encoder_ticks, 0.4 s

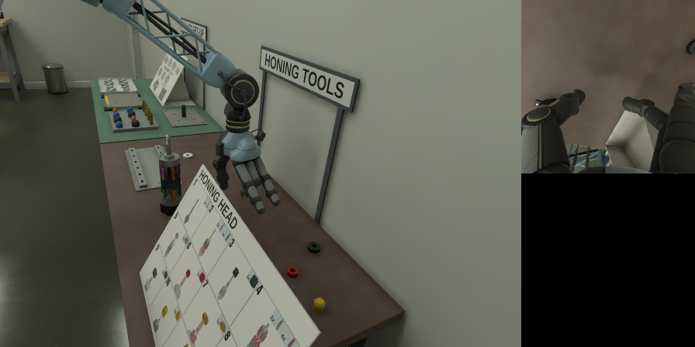R joints 14 40 -27 91 19 53 62, 667 -401 115, -2 -4 -100, -31 -95 5, 63, tips 0 -53 176, 30 120 161, 0 33 161, -30 125 157. Torso joints 437. Camera 15 -759 580, 80 36 -48, 45 -89 9
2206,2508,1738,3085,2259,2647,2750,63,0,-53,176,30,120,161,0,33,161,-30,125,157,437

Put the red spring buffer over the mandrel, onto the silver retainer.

2282,2533,1770,3061,2250,2629,2613,41,0,-35,158,30,124,157,0,28,160,-30,124,157,437
